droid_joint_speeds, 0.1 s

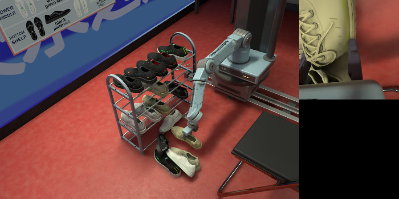R joints 6 87 26 53 -66 59 -71, 712 17 116, 1 -17 -99, -100 6 -2, 60. Torso joints 11. Base. Camera 1738 748 1593, -51 -54 -67, -66 75 -10

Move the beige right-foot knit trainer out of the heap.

[0.00, 0.00, 0.00, 0.00, 0.00, 0.00, 0.00, 0.30, 0.000, 0.000, 0.000, 0.00]
